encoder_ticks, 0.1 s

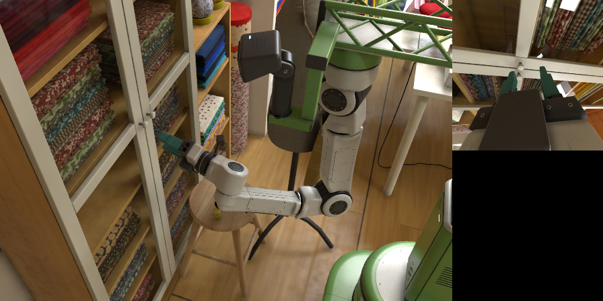R joints 13 -11 -45 117 -86 -41 -43, 778 133 1031, 97 -19 11, -4 37 93, 50. Torso joints 442. Camera 287 950 1929, 25 -66 -71, -94 -34 -1
2197,1923,1530,3383,1074,1581,1560,50,442

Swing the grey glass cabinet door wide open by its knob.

2201,1939,1513,3406,1124,1536,1518,50,442
